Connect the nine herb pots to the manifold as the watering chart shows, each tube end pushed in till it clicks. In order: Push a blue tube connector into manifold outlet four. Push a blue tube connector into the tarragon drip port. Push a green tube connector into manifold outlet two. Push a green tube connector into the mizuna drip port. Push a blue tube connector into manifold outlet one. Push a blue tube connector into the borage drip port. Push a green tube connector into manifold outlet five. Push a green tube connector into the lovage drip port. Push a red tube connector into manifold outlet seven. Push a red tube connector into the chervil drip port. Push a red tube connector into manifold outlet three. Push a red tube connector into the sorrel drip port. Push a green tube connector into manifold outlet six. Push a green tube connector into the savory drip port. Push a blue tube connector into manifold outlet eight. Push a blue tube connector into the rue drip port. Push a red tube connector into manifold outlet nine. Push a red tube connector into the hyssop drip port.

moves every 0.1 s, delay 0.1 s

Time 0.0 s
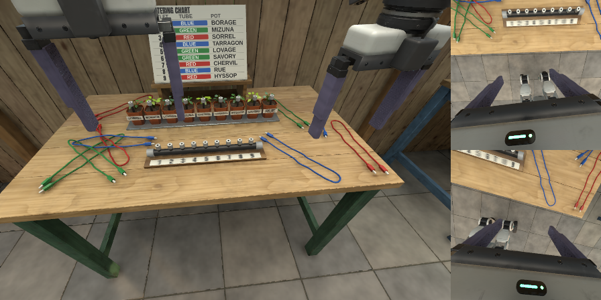C543 R557556328500600500598500521128e605483271 L462544318500600500598500521128e405500274 E488543

hold
R500497500 L500497500
R500491500e500491500 L500491500e500491500
R500483500e500482500 L500483500e500482500
R500477500e500478500 L500477500e500478500
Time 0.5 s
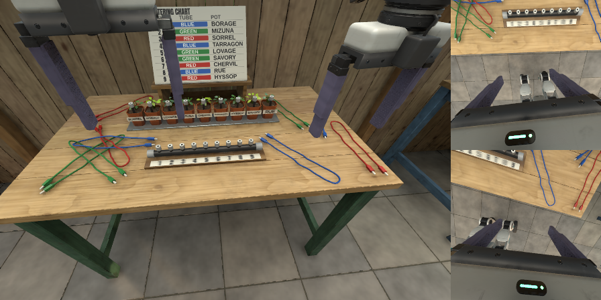C543 R557556328500600500598500521128e605483271 L462544318500600500598500521128e405499274 E488543

R500474500e499478499 L500474500e501477500
R500476500e500479499 L500477500e501478500
R500480500e500480500 L500480500e500480500
R500482500e500480500 L500482500e499481500
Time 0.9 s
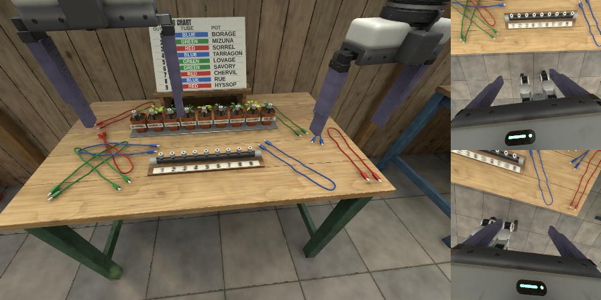C543 R557555328500600500598500521128e605483270 L462543318500600500598500521128e406499274 E488543

R500486500e500481501 L500485500e498482500
R500493500e501488501 L500493500e498489500
hold
hold
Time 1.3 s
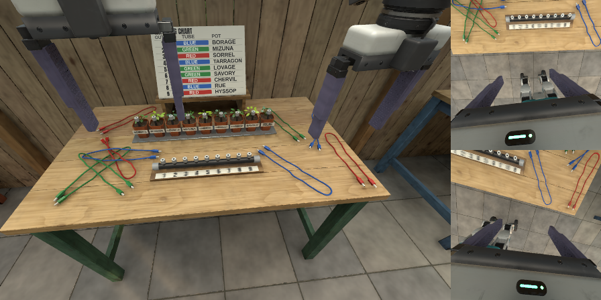C543 R557557328500600500598500521128e605483271 L461545318500600500598500521128e405500274 E488543

hold
hold
hold
B507500497
B521500492
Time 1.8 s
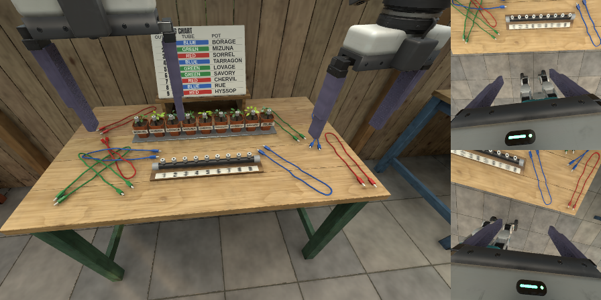C543 R557556328500600500598500521128e605483271 L462544318500600500598500521128e405500275 E488543

B536500486
B548499482
B555499479
B556499479
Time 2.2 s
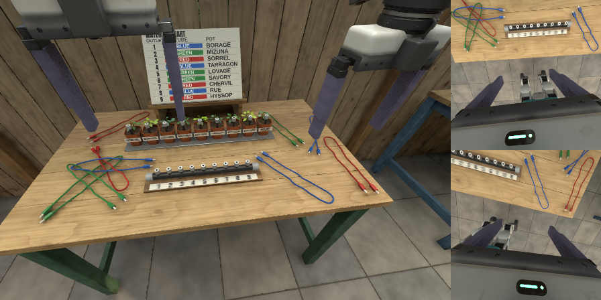C543 R557556328500600500598500521128e605483271 L462544318500600500598500521128e405500274 E488543

B552499480
B544499483
B532499487
B517500493
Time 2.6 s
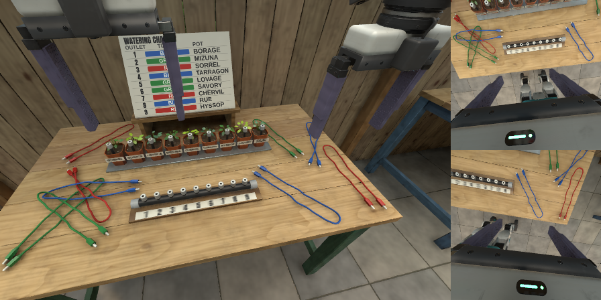C544 R557557328500600500598500521128e605483271 L462545318500600500598500521128e405499275 E488543

hold
hold
hold
hold
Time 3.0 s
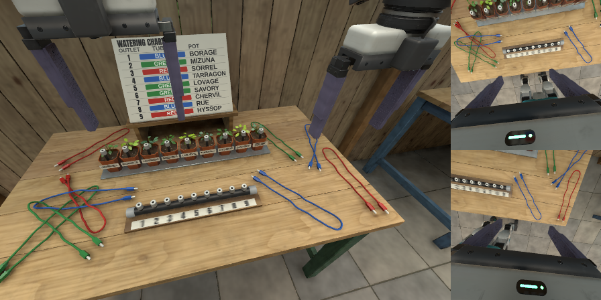C543 R557556328500600500598500521128e605483271 L462544318500600500598500521128e405500274 E488543

hold
hold
hold
hold
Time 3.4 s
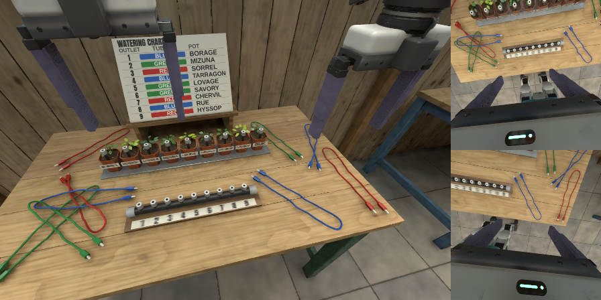C543 R557556328500600500598500521128e605483271 L462544318500600500598500521128e405500274 E488543

hold
E507501
E526504
E545507
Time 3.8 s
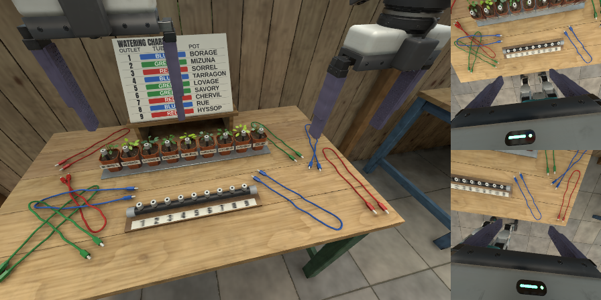C544 R559556327500600500598500520128e606483269 L463544319500600500598500520128e406500276 E489544

E550508
E536506
hold
hold
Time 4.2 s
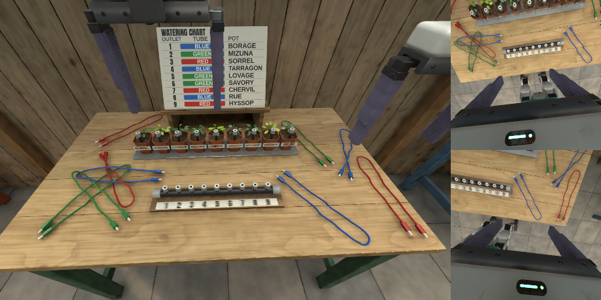C545 R575556315500600500600500501128e611482249 L479544324500600500600500502128e415499292 E499545

hold
hold
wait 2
R508498499501503502500e511510495 L496503501499499499500
R518495499503508505500e524522487 L492506502497498498500e489501497
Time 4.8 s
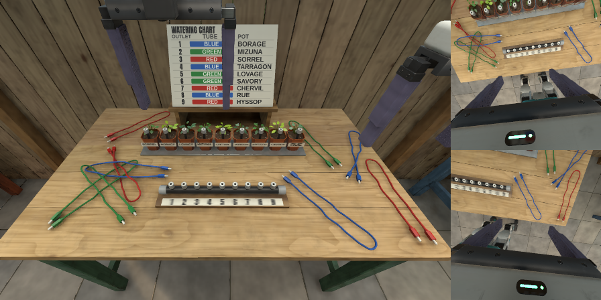C545 R578555314499600501600501498128e613484247 L480544325501600500600499501128e415499293 E500545

R529493500506516512500 L490511501495495494500e481503495
R532493502508523520500 L491514501492491489500e474512496
R518492510509527527500 L503512499490487482500e473520498
R503489520510529532500 L518505498488484477500
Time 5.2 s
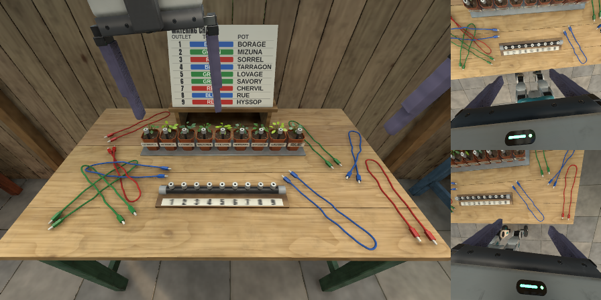C545 R588553315478597513593525474128e628503234 L477549325514599491599487511128e405504292 E500545

R495485527508529535500 L525498498487481475500
R493481531506528537500 L526492500486480475500
R492477534504526539500 L524485504484479474500
R491474535503524540500 L521479508483478474500
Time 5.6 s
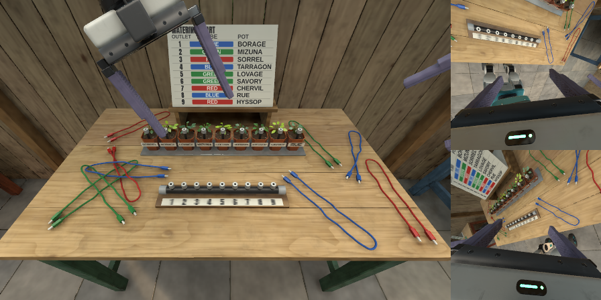C545 R586545327442571541547570447128e635534233 L487547325553583482580459544128e396515291 E500545

R493472537500522541500e495558512 L517473513481477475500
R495469538497520542500e494536506 L513469517480476474500
R497468538495518543500e494526507 L507466523478475474500
R497469539493516543500e493523511 L500463528477476474500
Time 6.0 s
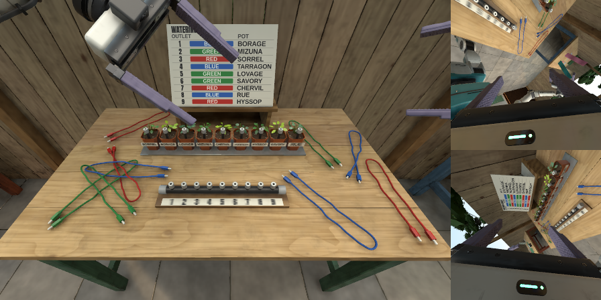C545 R583531345427524564471574440128e633553237 L494533333588546490533455583128e387524286 E500545

R499471541491513543500e493518515 L493462534476476474500
R499473541489511543500e493513518 L485463539474475473500
R499477540487509541500 L477466543473476473500
R498481539486508539500 L470469545474477474500
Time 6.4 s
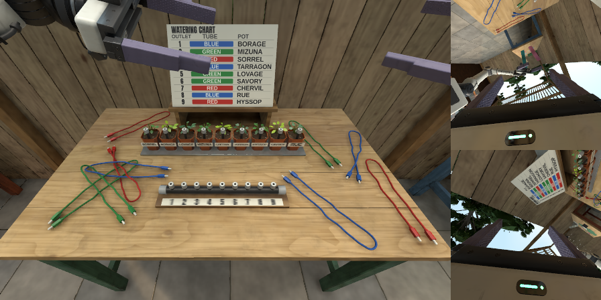C545 R583520361433494574429536439128e630559245 L490519347599513511491483598128e380532280 E500545

R498487538484507537500 L463474546474478474500
R497492536483506535500 L458480545474479474500
R497496533484505532500 L456487542476480476500
R497500529485505528500 L456492538478482478500
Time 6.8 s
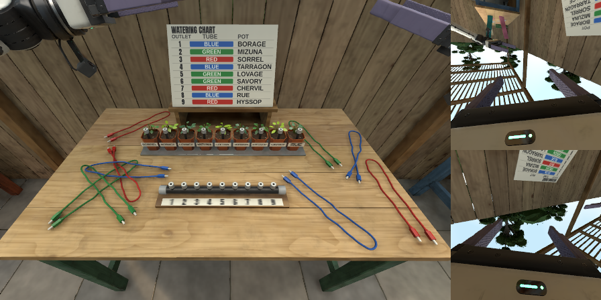C545 R581515377448480583420478445128e628556253 L473508367589487543463532587128e375536274 E500545

R498503523487504523500 L461497531482486481500
R499504516490503517500 L469500523486489485500
R500505513491502513500 L475502518489491488500
R500505511491502512500 L477502515490492489500
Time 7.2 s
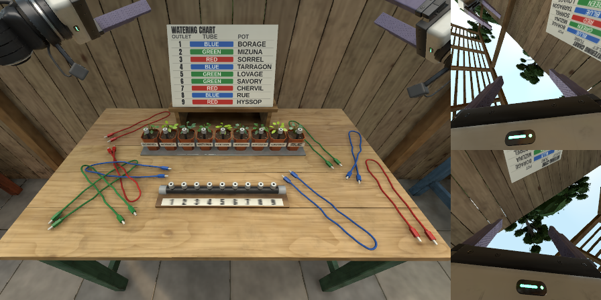C545 R580516386459480589430444455128e629547257 L457507379574479564460563567128e373538271 E500545

R501505511491503513500 L475503516489492489500
R501506512491503514500 L472505516488491488500
R501510512490503514500 L469508517487490487500
R501512513489504514500 L469511517487490486500
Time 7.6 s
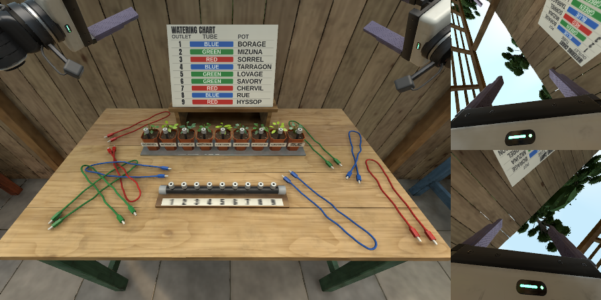C545 R580518392467485593445423468128e629533259 L444510387559480578466582546128e371538269 E500545

R501513513487505516500 L464513517486489484500
R502519515483506521500e492475510 L454521519481485479500
R506527514480509526500e490476512 L447529520477482475500
R517537510477513530500 L448536518475482472500
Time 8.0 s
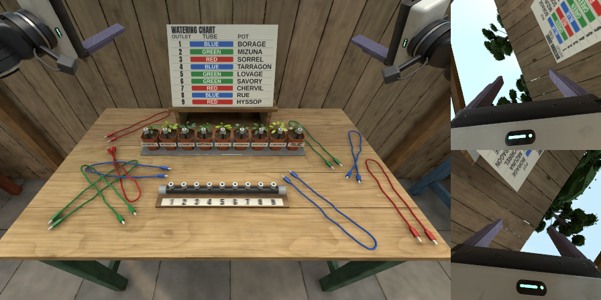C545 R580524398476497597466407489128e626523264 L427517395539487591484597521128e369537266 E500545

R526543503476516532500 L454540513475481470500
R529547496476519532500e497489500 L459545506474480470500
R527550489475520531500e499499501 L464550499474480471500
R521554483475520530500e500502501 L468554491473480472500
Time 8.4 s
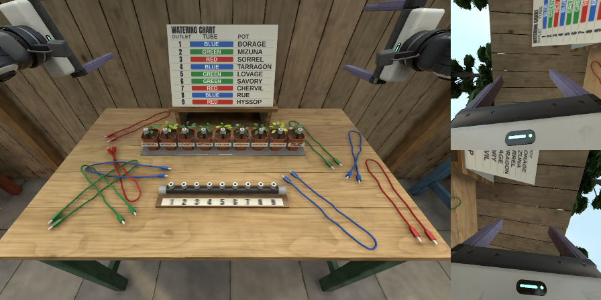C545 R591543398496525597515404525128e624518264 L407535399511513599529594484128e369537265 E500545

R517554477475521529500e501505501 L473557484473480473500
R512552470475522528500 L479557475473479475500
R509551464475522526500 L485558467472479476500
R504547459475523523500 L491556460472479478500
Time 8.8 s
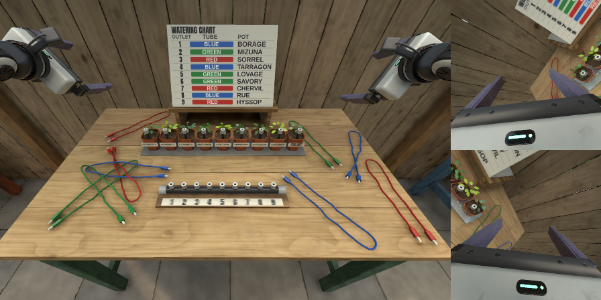C545 R598567387506560580563436543128e625520264 L397561390495551586571563467128e369537265 E500545

R501543453474524521500 L495553453471479480500
R497539448474524519500e499497500 L500547446470479482500
R495534445474523517500e499496500 L504541440470479484500
R493528442473523514500e498498503 L507533436470480486500
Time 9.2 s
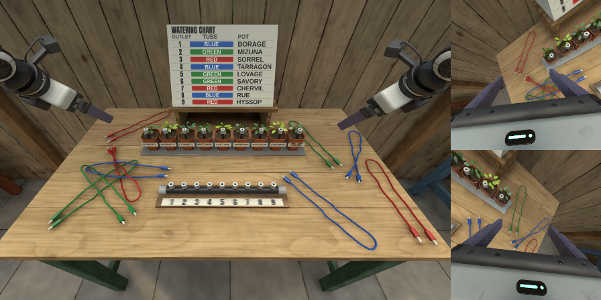C545 R598585365507587549592475532128e625519264 L395583368493584554594524475128e369537265 E500545

R492521442473522511500e498499503 L508526436470482489500
R492513449477518508500e498498502 L508517443474486492500
R494507459482514505500 L507509454479489495500e501496503
R497503472487509503500 L504504469485493497500e500495502
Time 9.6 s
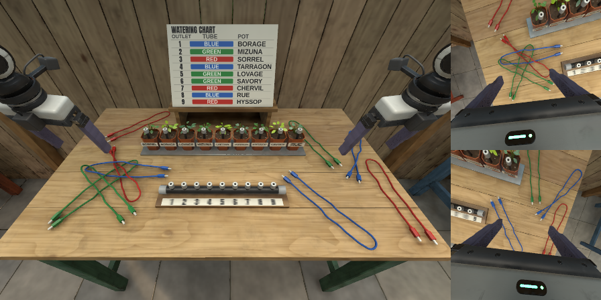C545 R595593342501599514600498507128e625519264 L399593342498599515600502495128e369537265 E500545

R498502484492505502500 L502501483491496498500
R499501493 L501500493
R500500499499501500500
L500500500
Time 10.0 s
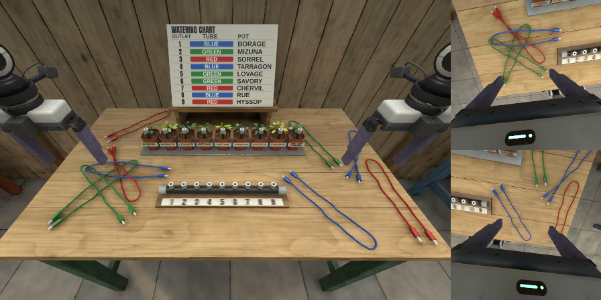C545 R594593335500600504600500500128e625519264 L400593335500600504600500500128e369536265 E500545

hold
R499500500500498500460 L500500501501501500460
R498501501501494500460 L500499501505502500460
R497503501502488500460 L500497502511503500460
